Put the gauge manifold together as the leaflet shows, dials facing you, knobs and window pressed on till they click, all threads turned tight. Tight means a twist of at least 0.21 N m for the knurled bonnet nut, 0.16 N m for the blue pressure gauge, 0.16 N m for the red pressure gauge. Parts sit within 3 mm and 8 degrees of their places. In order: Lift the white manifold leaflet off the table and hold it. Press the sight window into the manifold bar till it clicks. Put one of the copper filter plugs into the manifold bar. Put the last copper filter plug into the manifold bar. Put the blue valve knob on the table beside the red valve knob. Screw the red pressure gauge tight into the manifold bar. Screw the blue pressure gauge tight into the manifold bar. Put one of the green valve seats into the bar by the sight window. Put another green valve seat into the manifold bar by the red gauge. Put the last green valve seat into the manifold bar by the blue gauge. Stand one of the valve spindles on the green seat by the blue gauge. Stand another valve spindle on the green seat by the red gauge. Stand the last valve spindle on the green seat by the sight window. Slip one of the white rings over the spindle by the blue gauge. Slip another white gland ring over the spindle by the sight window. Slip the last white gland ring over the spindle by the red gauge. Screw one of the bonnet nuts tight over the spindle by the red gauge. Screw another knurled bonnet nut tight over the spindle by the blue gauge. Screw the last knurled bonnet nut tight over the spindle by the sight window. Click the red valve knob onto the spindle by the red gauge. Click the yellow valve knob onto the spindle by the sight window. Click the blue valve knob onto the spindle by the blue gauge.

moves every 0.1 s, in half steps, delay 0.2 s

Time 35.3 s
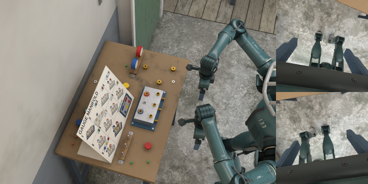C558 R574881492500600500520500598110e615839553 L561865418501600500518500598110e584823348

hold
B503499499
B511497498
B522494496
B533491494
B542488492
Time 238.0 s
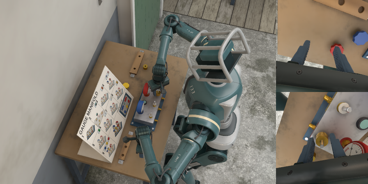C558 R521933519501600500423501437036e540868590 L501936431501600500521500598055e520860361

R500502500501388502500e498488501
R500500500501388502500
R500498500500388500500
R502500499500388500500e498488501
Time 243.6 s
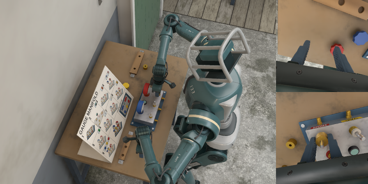C558 R521933519500600500452500412027e540868590 L501936431501600500521500598055e520860361

R502500499499612498500
R500500500501604497500
R500500500501566497500
R500500500500524500500
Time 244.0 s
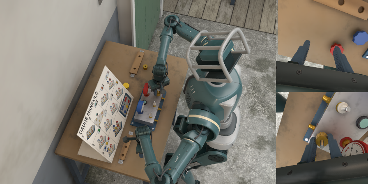C558 R521933519500600500403500475027e541871591 L501936431501600500521500598055e520860361

R500500500500504500500
hold
R500500500500500500510
R500500500500500500509
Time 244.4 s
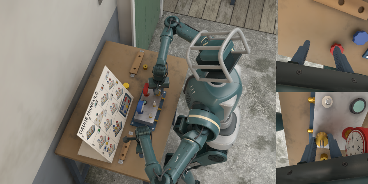C558 R521933519500600500400500495027e541871591 L501936431501600500521500598055e520860361

hold
hold
R500500500500494500500
R500500500500456500500e497488499
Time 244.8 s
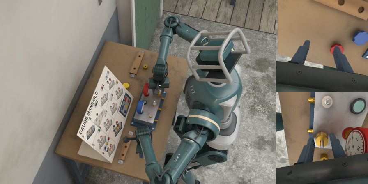C558 R521933519500600500400500495036e541871591 L501936431501600500521500598055e520860361

R500500500500416500500
R500498500500396500500
R500500500500392500500
R500500500500392500500
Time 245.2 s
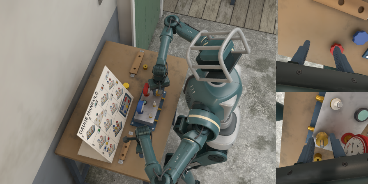C558 R521933519500600500410500456036e541869590 L501936431501600500521500598055e520860361

R500500500500392500500e498486501
R500500500498392501500
R500500500498392501500
R500500500500392500500
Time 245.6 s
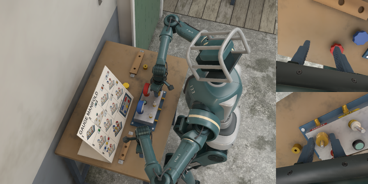C558 R521933519500600500470500405036e540867590 L501936431501600500521500598055e520859362

R500500500501392502500e494482496
R500500500501392502500
R500500500500392500500
R500498500500392500500
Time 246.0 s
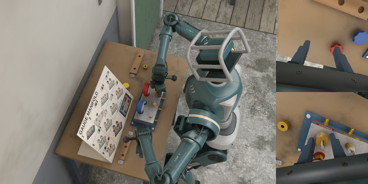C558 R521934519500600501547501412036e540864589 L501936431501600500521500598055e520860361

R500500500498400501500
R500500500498436501500
R500500500500478500500
R500500500
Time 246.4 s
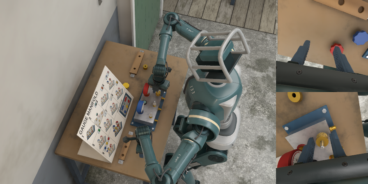C558 R521933519500600500594500467036e540863590 L501936431501600500521500598055e520860361

R500500500500500500464
hold
hold
hold
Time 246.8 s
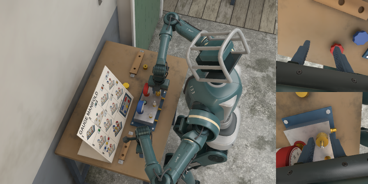C558 R521933519500600500596500471031e540863590 L501936431501600500521500598055e520860361

R500500500500508500500
R500500500500546500500e497498499
R500500500500584500500
R500500500499604498500
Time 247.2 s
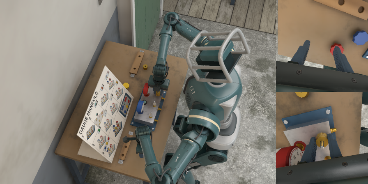C558 R521933519500600500594500465027e540863590 L501936431501600500521500598055e520860361

R500500500499608498500
R500500500499608498500e499504498
R498500501500608500500 Le499500503
R498500501500608500500
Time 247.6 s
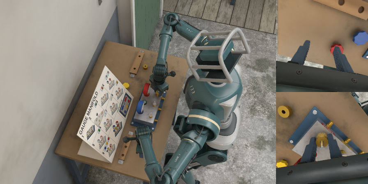C558 R521933519500600500545500411027e540865590 L501936431501600500521500598055e520860361

R498500501500610500500
R498500501499608498500
R498500501499608498500
R499500503502610499500
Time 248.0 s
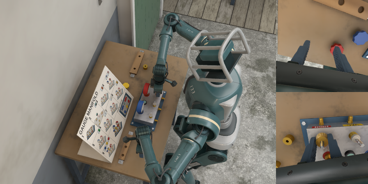C558 R521933519500600500467500406027e540867590 L501936431501600500521500598055e520860361

R501500502502612499500
R502500499500610500500
R502500499499602498500e503508503
R500500500499564498500
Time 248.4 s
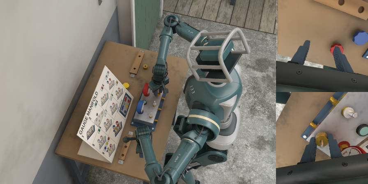C558 R521933519500600500410500457028e541870590 L501936431501600500521500598055e520860361

R501500502500524500500
hold
R500500500
R500500500500502500510
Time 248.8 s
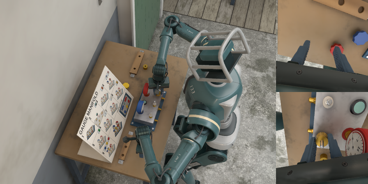C558 R521933519500600499400500494027e541870591 L501936431501600500521500598055e520860361

R500500500500502500509
hold
hold
R500496500
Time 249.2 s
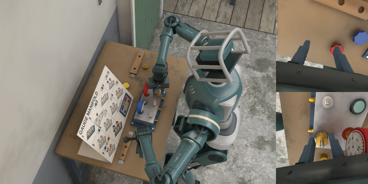C558 R521933519500600499400500495036e541870591 L501936431501600500521500598055e520860361

R500476500
R501454504500494500500
R506436523502474499500
R510432547502452499508
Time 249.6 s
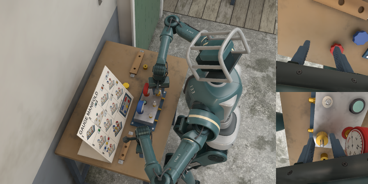C558 R521930519500600499400500494036e541868591 L501936431501600500521500598055e520860361

R511456574500436500500
R509490594500428500500
R501516599500424500500
R491530596500422500500
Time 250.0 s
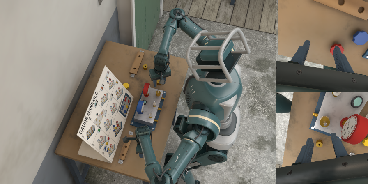C558 R523919531500600500409500458044e554863602 L501936431501600500521500598055e520860361

R479538592500422500500
R468540592500420500500e552506520
R456540587501420502500e531502510
R448538582501422502500
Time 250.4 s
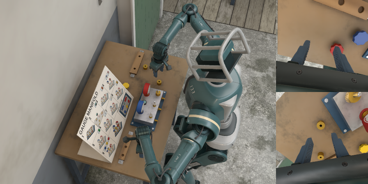C558 R520927554501600499453500412044e569865609 L501936431501600500521500598055e520860361

R441540574501424502500
R438542566501428502500
R450540545501446502500
R467534526501464502500
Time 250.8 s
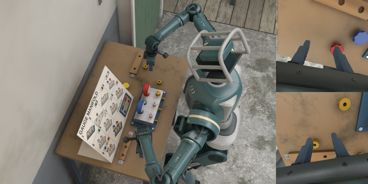C558 R508935570501600500506500400044e570867609 L501936431501600500521500598055e520860361

R483520512501482502500
hold
hold
R499500498
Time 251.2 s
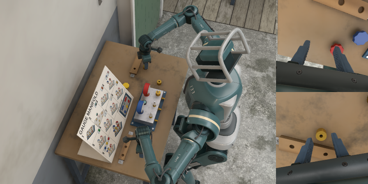C558 R503940574500600500523500403044e568869608 L501936431501600500521500598055e520860361

hold
hold
hold
R499500498
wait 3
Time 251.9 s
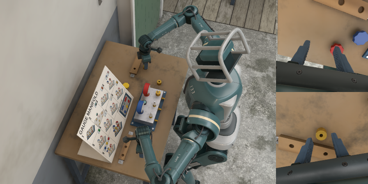C558 R503940574500600500522500403044e568869608 L501936431501600500521500598055e520860361

R500482500500500500516
R500462500
R500440500
R502430499
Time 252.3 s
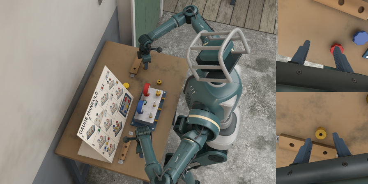C558 R503936574500600500522500403058e568868608 L501936431501600500521500598055e520860361

R500438500
R500456500
R500476500
hold
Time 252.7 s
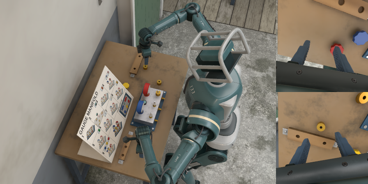C558 R503924574500600500522500403060e569864609 L501936431501600500521500598055e520860361

hold
hold
R500520500502500499484e496498499
R500540500
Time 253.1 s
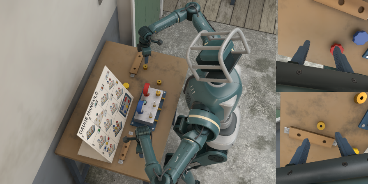C558 R503922574500600500522500403060e569863609 L501936431501600500521500598055e520860361

R500560500
R500570500
R500562500498500501500
R500546500
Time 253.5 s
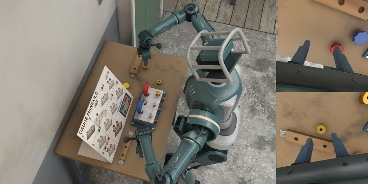C558 R503934574500600501522501403044e568866608 L501936431501600500521500598055e520860361

R500524500
hold
hold
hold
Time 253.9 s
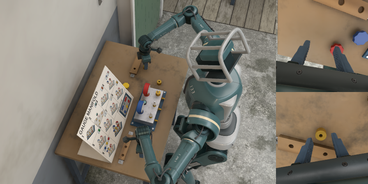C558 R503940574500600500522500403044e567869608 L501936431501600500521500598055e520860361

hold
hold
R501498502
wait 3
R500482500500500500516
R500462500
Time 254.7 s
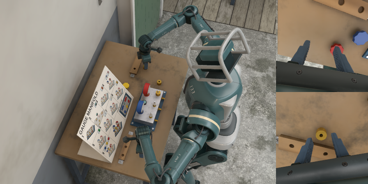C558 R503940574500600500522500403044e568869608 L501936431501600500521500598055e520860361

R500440500
R502430499
R500438500
R501456502
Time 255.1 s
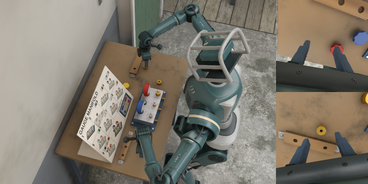C558 R503928574500600500522500403060e569865609 L501936431501600500521500598055e520860361

R501476502
R500492500
hold
hold
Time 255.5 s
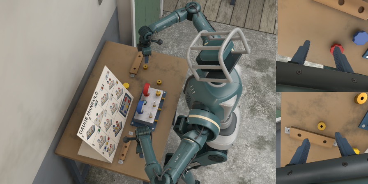C558 R503922574500600500522500403060e569863609 L501936431501600500521500598055e520860361

hold
hold
hold
R500502500
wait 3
R500518500500500500484
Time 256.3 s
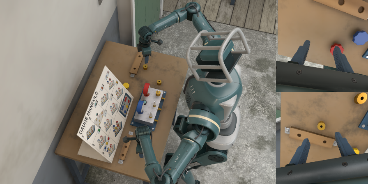C558 R503922574500600500522500403060e569863609 L501936431501600500521500598055e520860361

R500538500
R500560500e492516496
R499570498e492518496
R499562498
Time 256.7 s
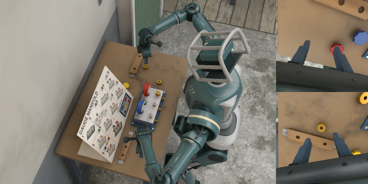C558 R503930574500600500522500403044e569865609 L501936431501600500521500598055e520860361

R500546500
R500524500
hold
hold
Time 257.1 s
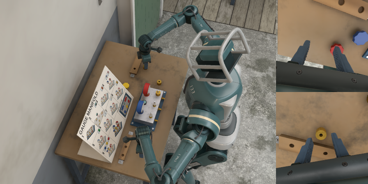C558 R503940574500600500522500403044e568869608 L501936431501600500521500598055e520860361

hold
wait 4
R503518503
R504536505
R504532505
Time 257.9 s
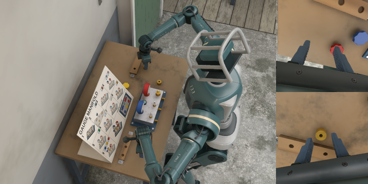C558 R503941574500600500522500403044e568869608 L501936431501600500521500598055e520860361

R501516502
hold
hold
R500500500500500500460
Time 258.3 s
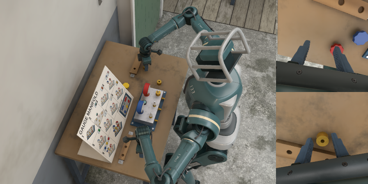C558 R504946575500600500522500403044e568871608 L501936431501600500521500598055e520860361

R500500500500500500460
R500500500500500500461
hold
hold
